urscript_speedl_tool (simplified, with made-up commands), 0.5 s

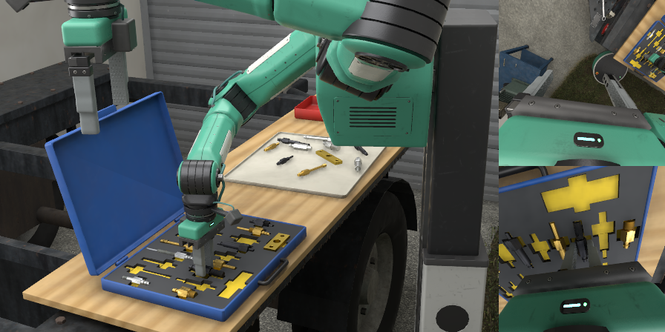R -124 786 1411, 0 100 0, -47 0 -88, 21. L -193 277 916, 0 100 0, 15 0 99, 110. Base. Camera 827, -1 37 93, 100 4 0

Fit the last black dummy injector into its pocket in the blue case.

right: speedl(in_tool([0.000, 0.001, 0.005, -0.01, -0.01, 0.00]), a=5)
right: rq_move(183)
left: speedl(in_tool([0.000, 0.000, 0.000, 0.00, 0.00, 0.00]), a=5)
left: rq_move(0)
set_base([0.000, 0.000, 0.000])
